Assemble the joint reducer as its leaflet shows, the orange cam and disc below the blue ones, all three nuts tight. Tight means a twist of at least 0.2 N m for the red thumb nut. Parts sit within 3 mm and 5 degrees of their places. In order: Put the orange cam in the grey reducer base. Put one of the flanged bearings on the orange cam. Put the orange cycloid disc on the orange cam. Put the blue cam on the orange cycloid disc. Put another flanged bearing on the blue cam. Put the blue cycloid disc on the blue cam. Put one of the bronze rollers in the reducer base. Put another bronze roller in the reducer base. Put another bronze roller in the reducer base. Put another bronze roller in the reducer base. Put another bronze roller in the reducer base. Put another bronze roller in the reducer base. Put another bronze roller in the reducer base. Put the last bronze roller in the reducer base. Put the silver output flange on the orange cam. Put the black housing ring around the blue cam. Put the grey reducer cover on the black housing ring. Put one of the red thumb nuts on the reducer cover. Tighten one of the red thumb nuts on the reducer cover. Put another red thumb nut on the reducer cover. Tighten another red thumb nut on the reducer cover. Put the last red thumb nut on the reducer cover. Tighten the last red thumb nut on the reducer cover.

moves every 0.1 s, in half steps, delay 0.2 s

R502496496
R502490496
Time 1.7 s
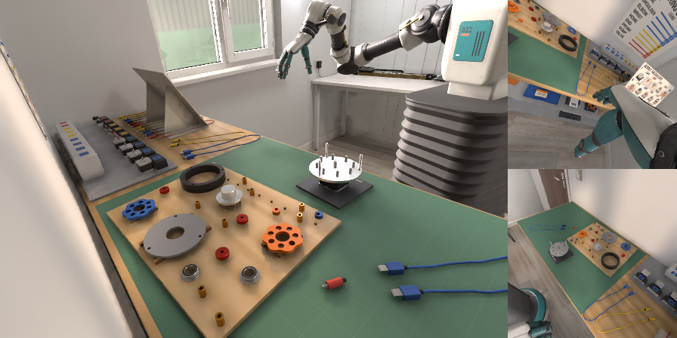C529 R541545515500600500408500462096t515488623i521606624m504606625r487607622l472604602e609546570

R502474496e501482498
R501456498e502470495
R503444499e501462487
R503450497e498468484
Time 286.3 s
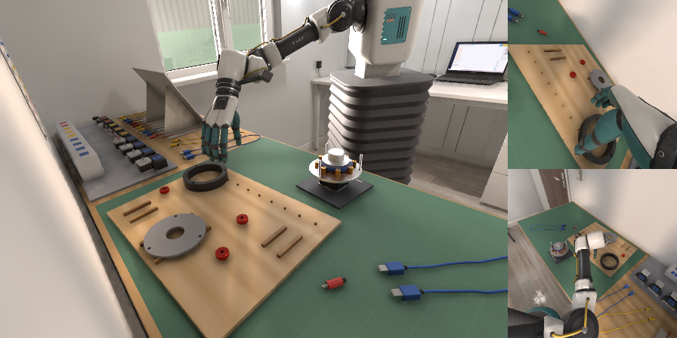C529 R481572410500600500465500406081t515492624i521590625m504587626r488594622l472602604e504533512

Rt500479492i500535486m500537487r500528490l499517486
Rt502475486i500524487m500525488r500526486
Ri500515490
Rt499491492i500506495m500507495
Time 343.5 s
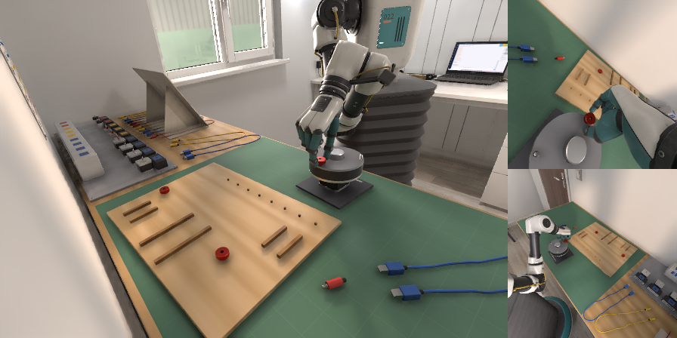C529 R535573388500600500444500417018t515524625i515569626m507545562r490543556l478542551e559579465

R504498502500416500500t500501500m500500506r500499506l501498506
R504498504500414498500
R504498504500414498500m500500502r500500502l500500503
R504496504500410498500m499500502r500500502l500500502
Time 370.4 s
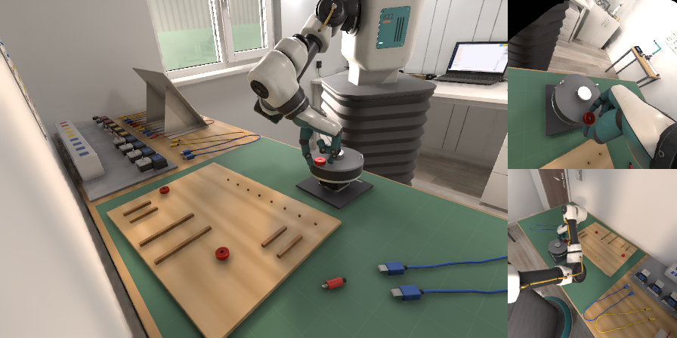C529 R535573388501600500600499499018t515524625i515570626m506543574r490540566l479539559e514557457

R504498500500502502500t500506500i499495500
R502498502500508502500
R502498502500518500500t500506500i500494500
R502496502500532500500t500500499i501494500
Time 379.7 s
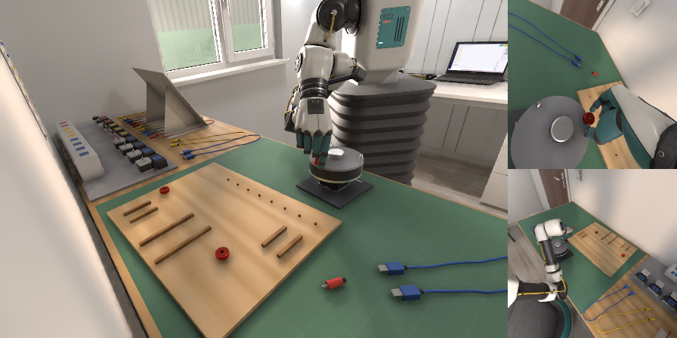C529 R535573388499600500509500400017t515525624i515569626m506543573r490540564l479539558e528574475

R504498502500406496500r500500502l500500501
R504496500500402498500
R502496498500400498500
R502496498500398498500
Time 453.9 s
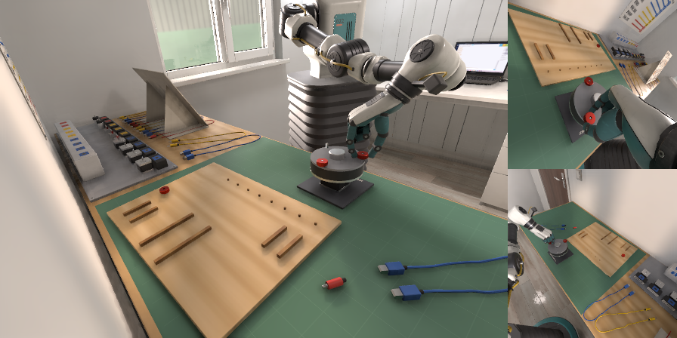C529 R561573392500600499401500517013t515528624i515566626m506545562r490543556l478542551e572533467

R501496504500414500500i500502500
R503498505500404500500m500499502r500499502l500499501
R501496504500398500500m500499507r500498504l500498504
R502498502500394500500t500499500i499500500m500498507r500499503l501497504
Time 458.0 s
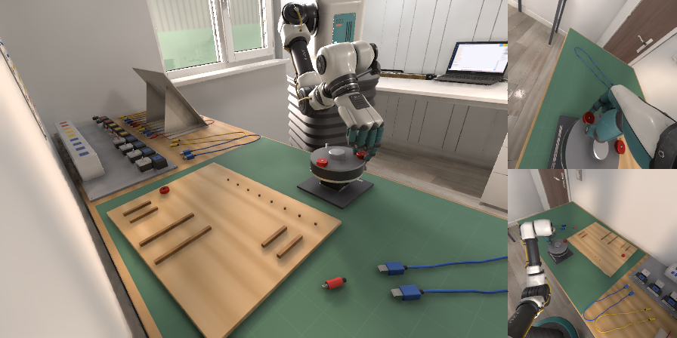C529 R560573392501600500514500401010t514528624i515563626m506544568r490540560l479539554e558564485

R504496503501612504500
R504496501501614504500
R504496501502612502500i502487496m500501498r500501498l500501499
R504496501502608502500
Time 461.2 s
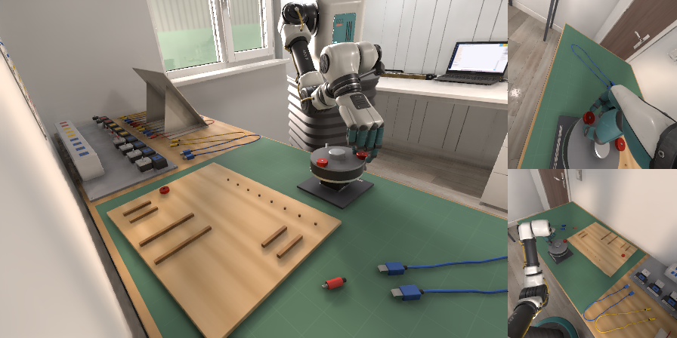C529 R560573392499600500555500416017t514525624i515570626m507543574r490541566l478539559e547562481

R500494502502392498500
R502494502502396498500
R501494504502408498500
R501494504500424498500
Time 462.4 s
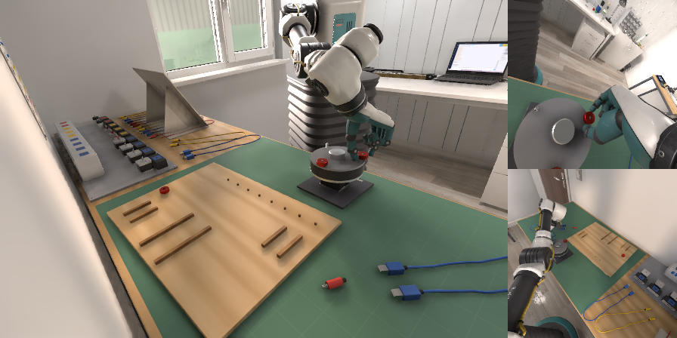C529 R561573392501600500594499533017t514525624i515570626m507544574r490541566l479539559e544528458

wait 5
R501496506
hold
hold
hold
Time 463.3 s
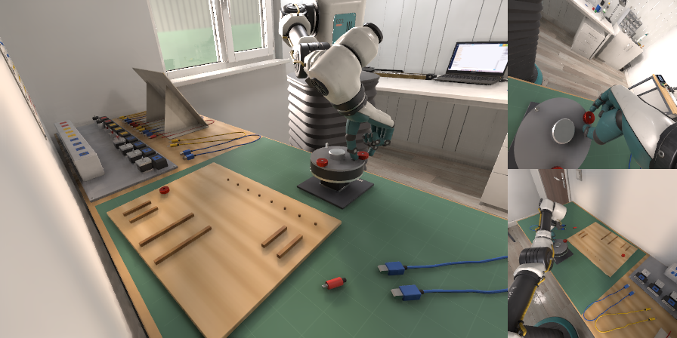C529 R560573392500600500594500533017t514525624i515570626m507544574r490541566l479539559e544529459

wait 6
R504496503500502502500t500504501i500494500
R504496503500508502500
R503498505500518500500t500504500i500493499
R501498504500530500500t500506500i500498500
R501498504498550500500t501506498i501493498
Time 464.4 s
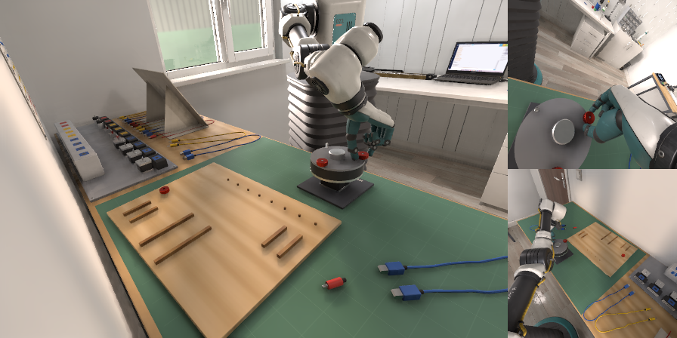C529 R561573392500600500596500527012t514528625i515565626m507544574r490541566l479539559e544532460

R501496504498566500500t502514496i502485496m500500498r500500497l500500498
R501498504500578500500t504521493i504477492m500500497
R502496502500586500500t504523492i504476491l501500497
R502496502500592500500i504476491m500500497r500500497
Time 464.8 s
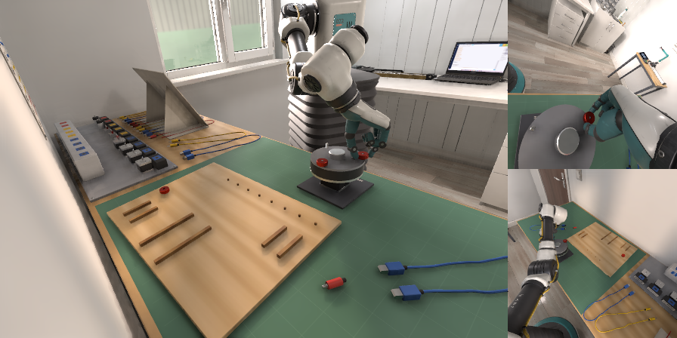C529 R561573392500600500600500492010t514530624i515564626m507544573r490541565l478539558e540547468

R503496505500594500500m500500497l501501498
R503496505500592500500m500500497r499500497l500500498
R504496503500592500500m500500497r499500497l500500498
R504496503500592502500
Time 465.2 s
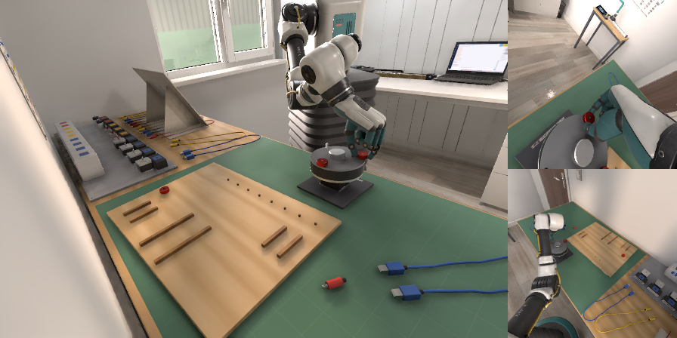C529 R561573392500600500569500428009t513530624i515564626m507544569r490541561l479540555e543560478

R504496503500592502500m500500497r500501497l500501498
R504496503500592502500
R504496503500592502500m500500497r500501498l500501498
R504496503502592502500
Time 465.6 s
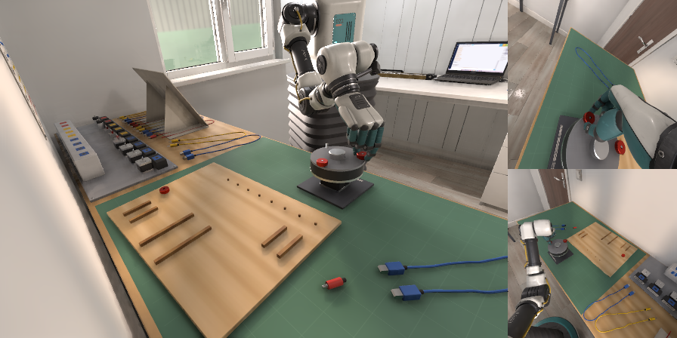C529 R560573392501600500519500402009t514530624i515564626m507544566r490541558l478540553e557564485

R504496503502592502500
R504496503500578502500t504522492m499501498r500501499l500501499
R504496501500554502500
R504496501502536502500
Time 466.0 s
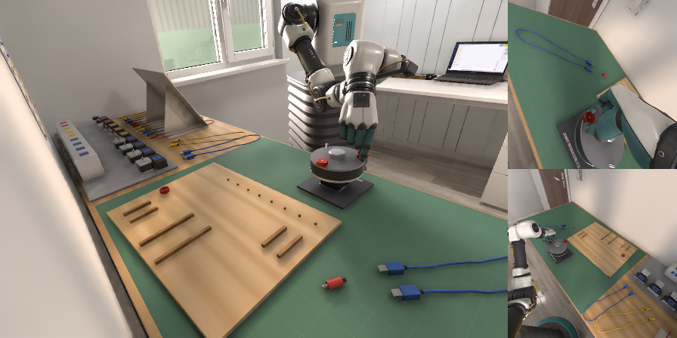C529 R560573392500600499451500413009t514530624i515564626m507544563r490542557l478541552e568561485

R504496501502530500500
R504496503500530500500
R504496503500530500500
R504496501502546500500
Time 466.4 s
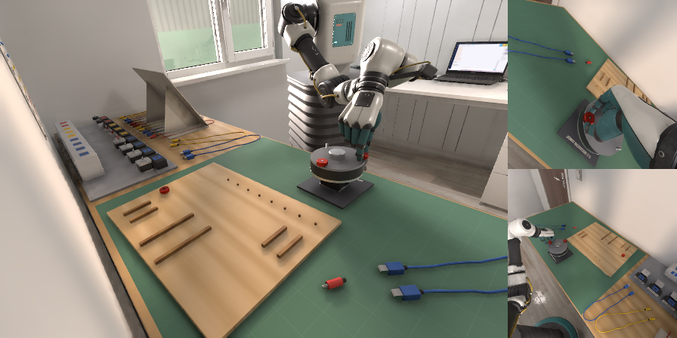C529 R560573392500600499431500427010t514530624i515564625m506545562r490542556l478542551e570558483

R504496501502570500500
R504496501500586500500
R504496503500590500500
R502496502500584500500
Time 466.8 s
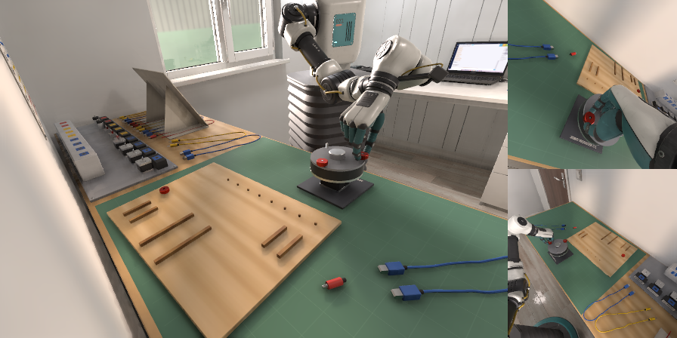C529 R561573392500600500407500464009t514530624i515564626m506545562r490542556l478542551e572549477

R502496500500574500500
R502494500502564500500
R502494502502548500500
R502494502500524500500t506522492r500501499
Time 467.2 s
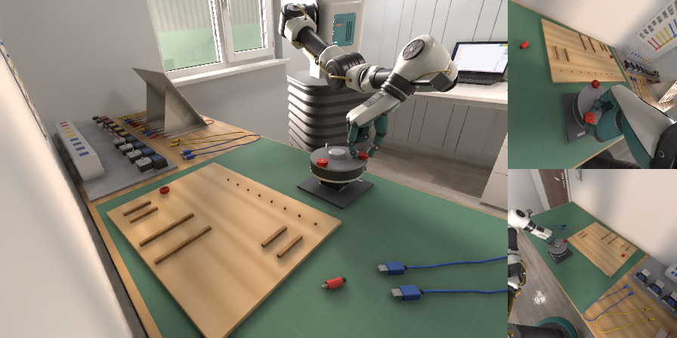C529 R561574392500600499401500511009t513530624i515564626m506545562r490542556l478542551e572533467

hold
hold
R501496504500500500500
hold
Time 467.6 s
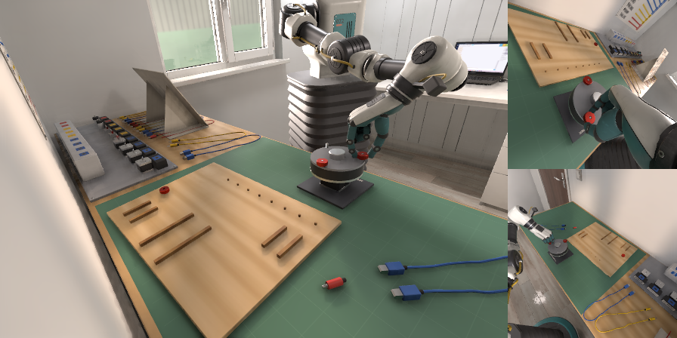C529 R561573392499600500404499527009t514530624i515564626m506545562r490543556l478542551e572527464

R502496502
hold
hold
hold
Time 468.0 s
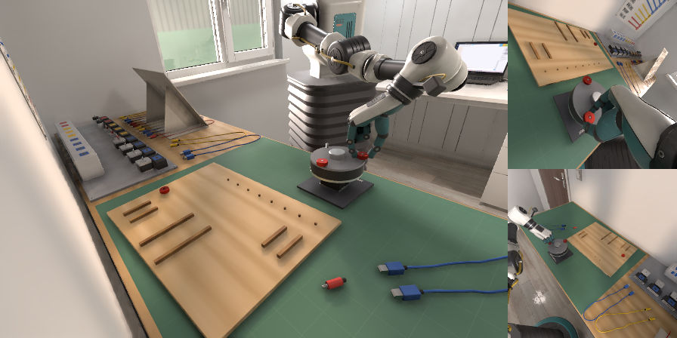C529 R561574392499600500404499527009t515530624i515564626m506545562r490543556l478542551e572527465

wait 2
Rt503521493i504478492
R502496502500494500500t502510497i502489497
R500494500500484498500t500499500i500501500
R500496500500464498500t500498500i500502500
R502496500500442498500t500496500i500504500
R503498505500422500500t500496500i500504500
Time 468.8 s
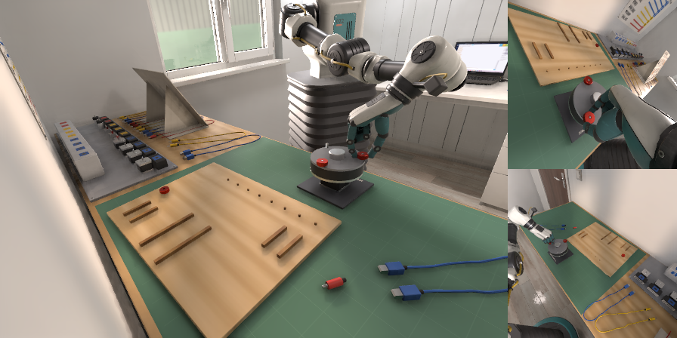C529 R561573392500600500401500515012t515528624i515566626m506545562r490543556l478542551e572533467

R501496504500408500500t500497500
R501498504500400500500m500499502r500499502l500499501
R499498504500396500500m500499507r500498504l501498503
R501498504498394502500m500498508l501498506
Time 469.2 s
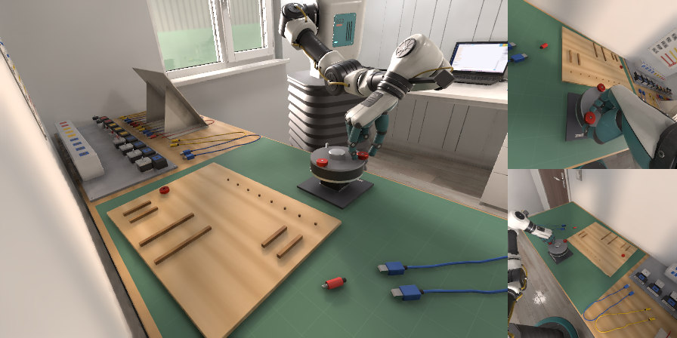C529 R561573392501600501411501455018t515525624i515570626m506545562r490543556l478542551e572551478

R500496502498392502500m500499507r500499506l500500504
R502496502500392500500m500500505l500500503
R502496502500392500500r500499504l500500502
R502496502500390500500i500499499r500500502
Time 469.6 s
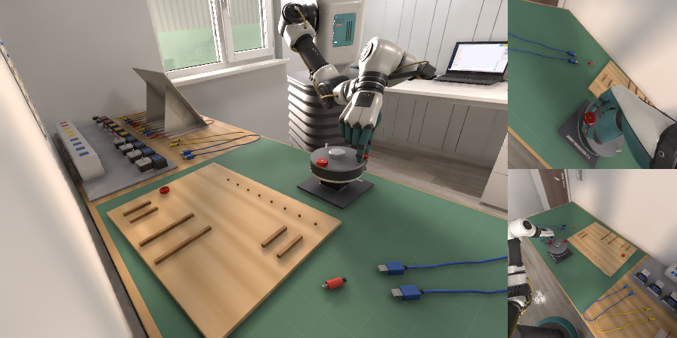C529 R561573392500600500457500410017t515525624i515570626m506543571r490541561l478540556e566561485

R502496502500390500500m500501502r500500502l500500502
R502496502500390498500i500499500r500500502
R502496502500392498500
R502496502500392498500l501499501
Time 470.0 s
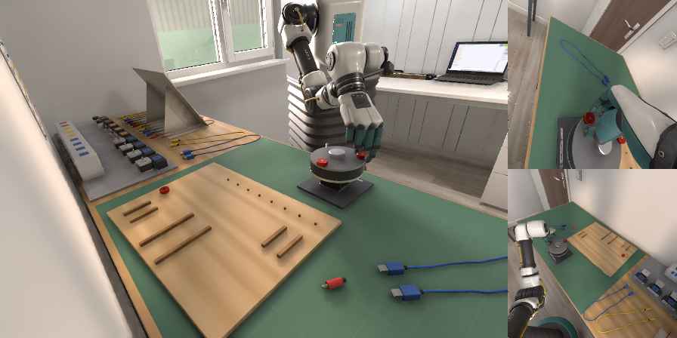C529 R561573392499600500541500409017t515525624i515570625m506544574r490540565l478540559e551563482

R502496502502392498500
R502496502502394498500
R499496504502396498500
R499494504500410498500
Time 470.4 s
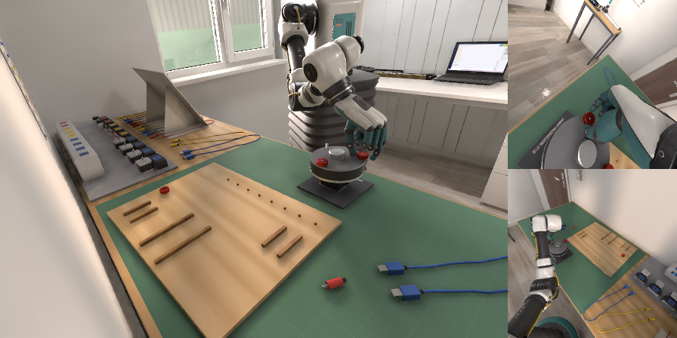C529 R561573392499600500589501454017t515525624i515570626m506544574r490540566l479539560e540553472

R501494504500428498500
R502496502500440500500
R502496502500446500500
R503494505500462500500
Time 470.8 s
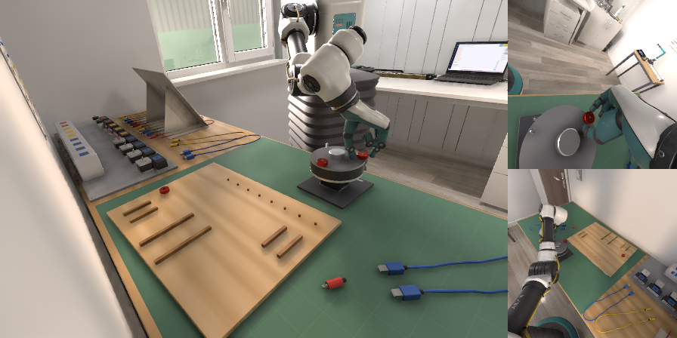C529 R561574392500600500599500512017t515525624i515569626m506544574r490540566l479539560e542537462

hold
hold
hold
hold
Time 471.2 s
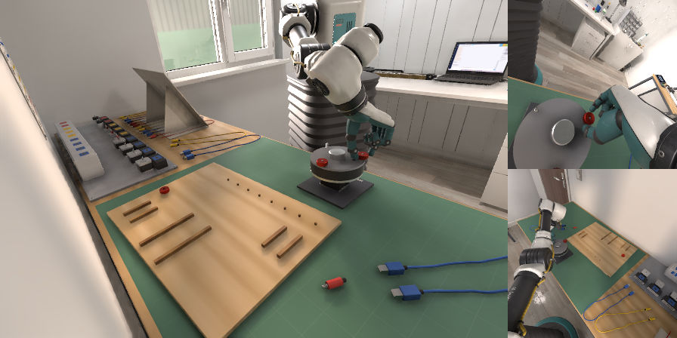C529 R561573392500600500594500533017t515525624i515569626m506544574r490540566l479539560e544529459

hold
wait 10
R499496504500502500500t500504501i500494500
R500494502500506500500
R500496502500518502500t500505500i500494500
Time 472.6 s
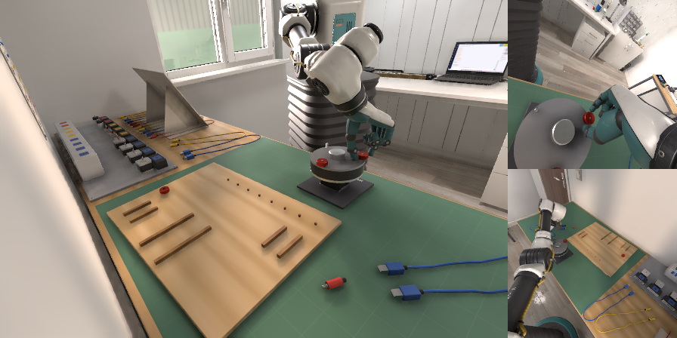C529 R561573392500600500595500532016t515525624i515569626m506544574r490540566l479539560e544529459

R501496504500530502500t500506499i500498499
R501496504500550500500t500502499i500496499
R501496504498566500500t501509498i501488497m500500499r500500499l500500499
R501496504498580500500t503517495i503480494m500500497r500500497l500500497
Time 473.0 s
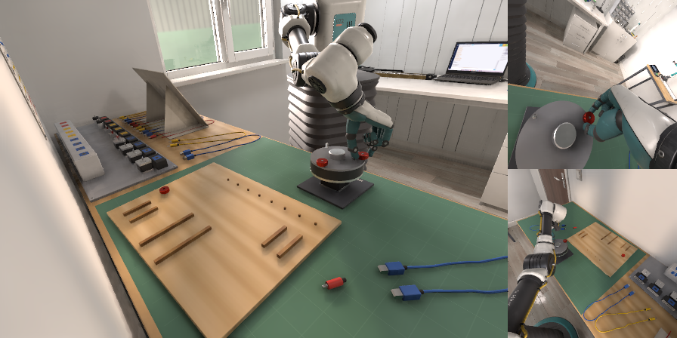C529 R560573392499600500600501506011t514529625i515566626m506544574r490540566l479539560e542538463

R502496502500586500500t503524492i504474491
R502496502500590500500m500500497r500500497
R502496502500592500500m500500497r500500497l501501498
R502496502500592500500m500500497l501501498
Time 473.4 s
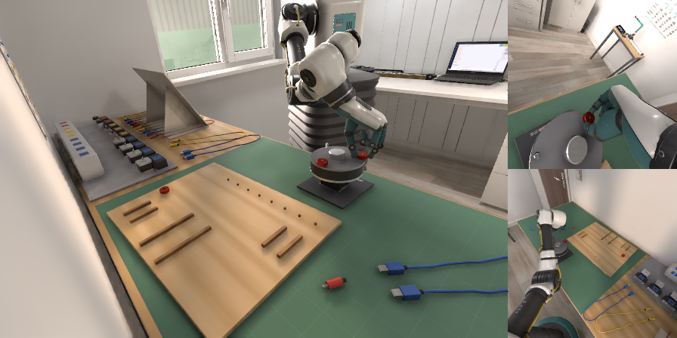C529 R561573392499600500589501454009t515530624i515564626m506544571r490540563l479539557e540555473

R502496502500592500500m500500497r500500497l501501498
R502496502500592502500i504476491m500500497r500500497l500500498
R502496502500592502500
R502496502500592502500t503523492m500500497r500501497l500500498
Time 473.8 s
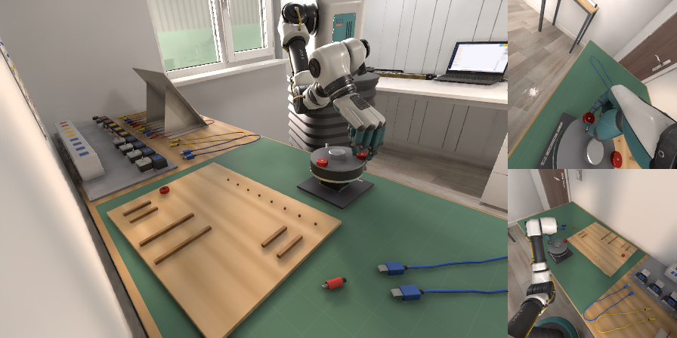C529 R560573392500600500542500409009t515530624i515564626m506544567r491540560l479540554e550563482

R502496502500590502500
R502496502500592502500m500500497l500501498
R502496502500592502500
R502496502500592502500m500501498r499501499
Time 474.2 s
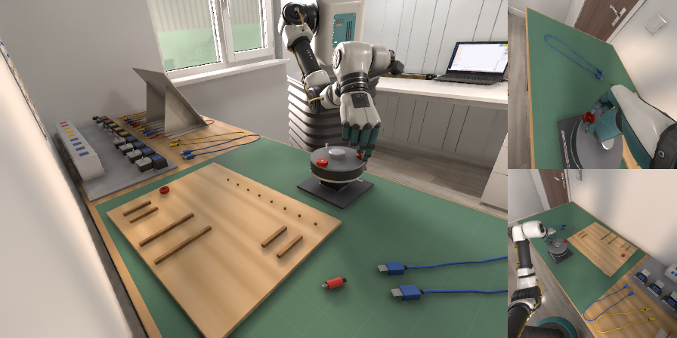C529 R560573392501600500471500404010t515530624i515564626m507544564r491541557l479541552e563563486

R502496502500592502500
R502496502500594502500
R502496502500592500500r500502499l500501500
R502496502500592500500
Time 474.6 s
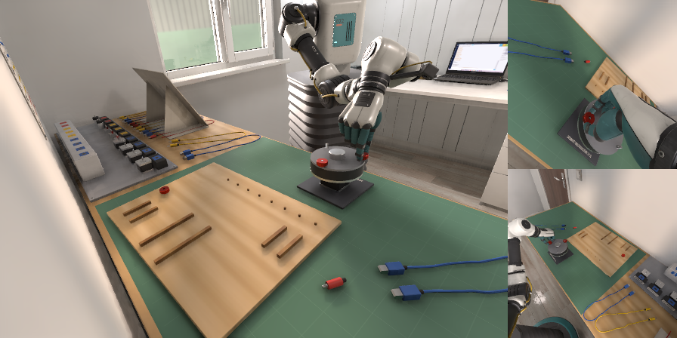C529 R561573392500600500418500442010t513530624i515564626m507545562r490542556l478541551e571556482

R502496502500592500500
R502496502500586500500t507523492
R502496502500574500500
R502496500500564500500
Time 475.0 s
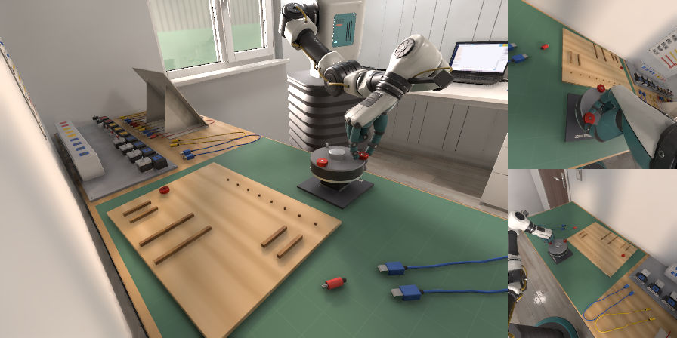C529 R560573392499600500400499500009t510530624i515563626m507545562r490543556l478542551e572541471

R502494500500546500500t511523492i504478491
R502494500498522498500
Rt513523492
R502496502500496500500
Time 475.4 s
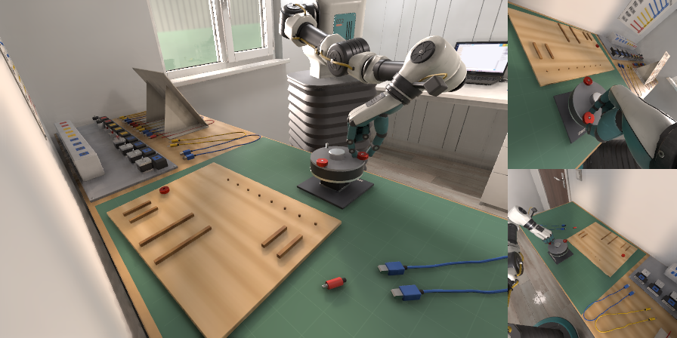C529 R561573392499600500403499526009t509531624i515563625m507545562r490543556l478542551e572528465

hold
hold
Rt513523492i503479492
hold
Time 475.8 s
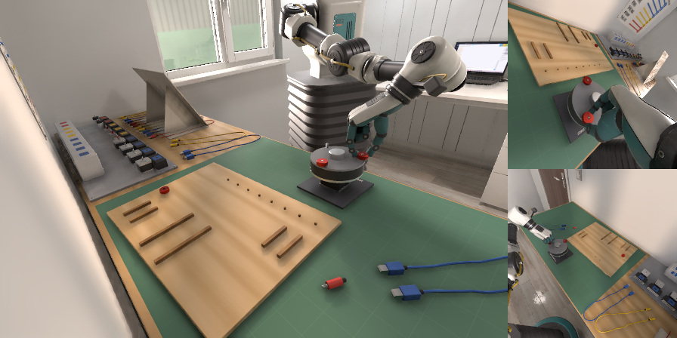C529 R561573393498600501403498525009t510530624i515563625m507545562r490543556l478542551e572529465

R500496498498496498500t507512497i502489497
R501496494496490497500t499500500i501500500
R502496492496474497500t499498500i500502500
R501496494496452497500t500496500i500504500
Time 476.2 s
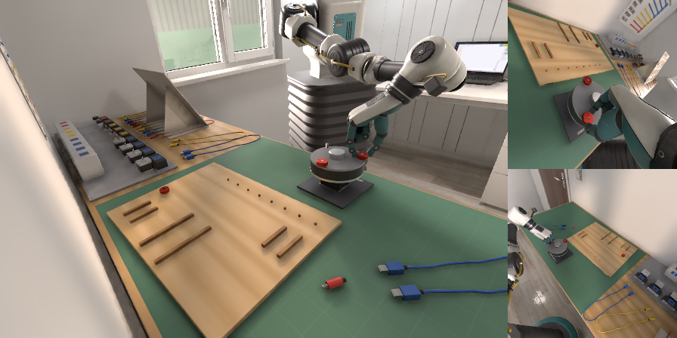C529 R561573392499600501402499522010t510529624i515564626m507545562r490543556l478542551e572530466

R502498498498434498500t503495500i500505500m500500502r500499502l500499501
R502498502500422500500t505496500m500498507r500496503l501498505
R501496504500418502500t504498500i500502500m500498507r500499505l500499503
R501496504498416502500m500499508r500499504l501499505
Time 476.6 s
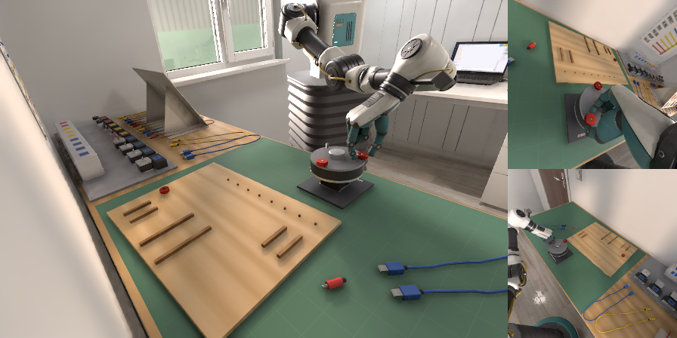C529 R561573391501600500402501480018t512524624i515569626m507545565r490542557l478541553e572545473

R502498502498414500500t501501500m500500505r500500506l500499504
R502498502500416500500m500500503r500499505
R500496502500434502500m500500502r500500504l500499502
R502496502500466502500r500500502
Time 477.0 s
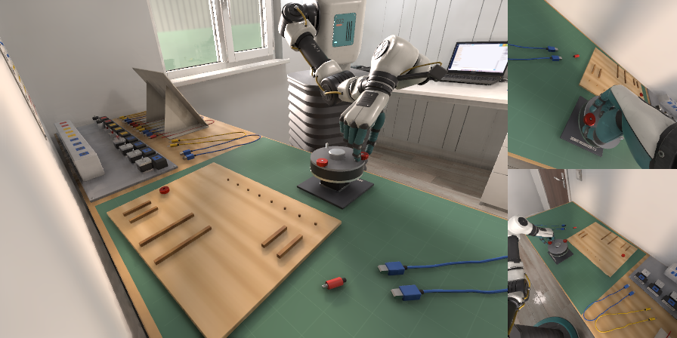C529 R561573391501600500430500428017t514524624i515570626m507543573r490540564l478539558e570557483

Rl501500501
hold
hold
hold
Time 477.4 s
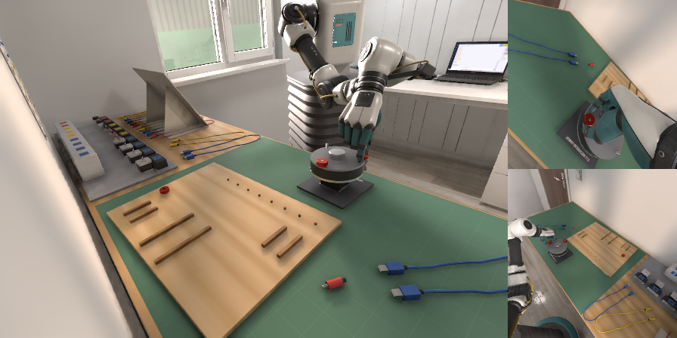C529 R561573391500600500442500419017t514524624i515570626m507543574r490540566l479539559e569559484

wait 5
R502498500
hold
hold
hold
hold
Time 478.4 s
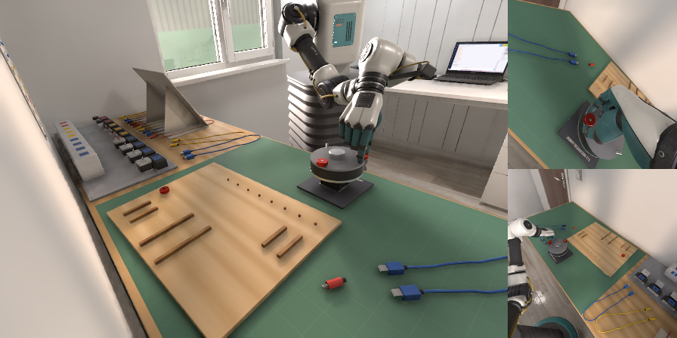C529 R561573391500600500442500419017t514524624i515570626m507543574r490540566l479539559e569559484

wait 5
R501496506
R502494509500498500500
R502496509
hold
hold
hold
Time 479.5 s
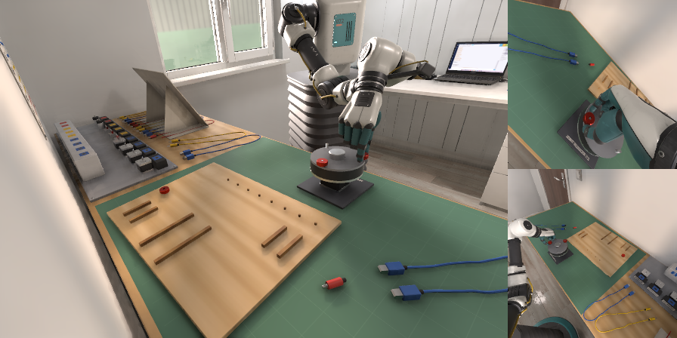C529 R561573392500600500443500418017t514524624i515570626m507543574r490540566l479539559e569559485

Rt501505500i500494500
hold
Ri500494500
Rt500504500i500498499
Rt501505499i501492498
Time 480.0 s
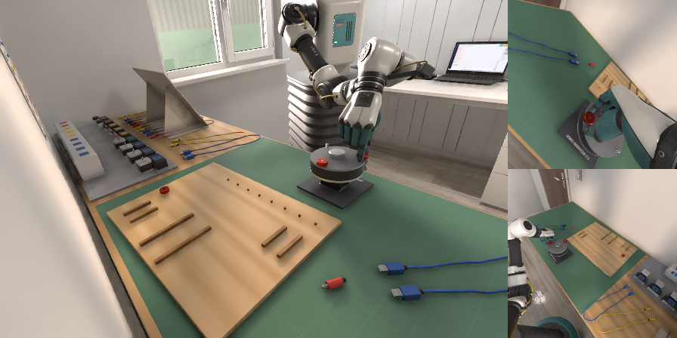C529 R561573392500600500443500418011t515529625i515566626m507543574r490540566l479539559e569559485

R502496502t501516495i502482494m500500498r500500497l500500498
Rt502525490i504472489m500500497
Rt503527490i505471488m500500497r500500497l501500497
Rt503527490m500500497r500500497
Rt505526490m500500497r500500497l501501498
R495494505500508502500t508526490m500500497r500500497l500500498
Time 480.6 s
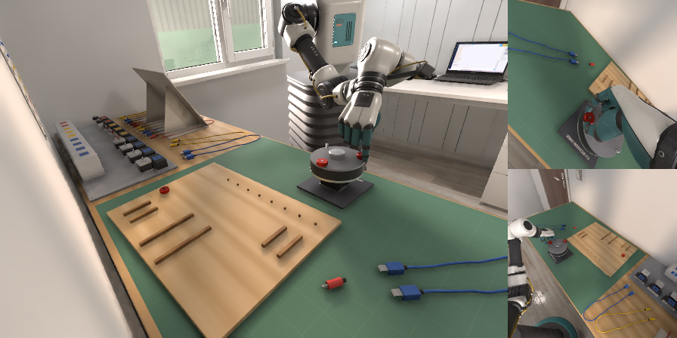C529 R561573392501600500443500418006t513531624i523560625m507543571r490540563l479539557e570559484

R492494509500522502500t510527489m500500497r500500497l500500498
R492494509500526500500
R492494509500522500500t511527489i502475489m500500497r500501497l500501498
R492494509500516502500
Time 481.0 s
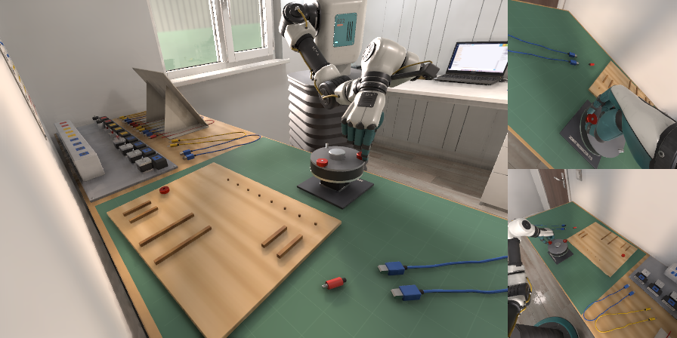C529 R562573391501600499436500423006t512531624i518561625m507543567r491540559l479539554e571558484

R492494509502514502500
R494494509502514502500i504475489m500501498r499501499l500501498
R494494509502514502500
R492496509502514502500t504525490r499501499
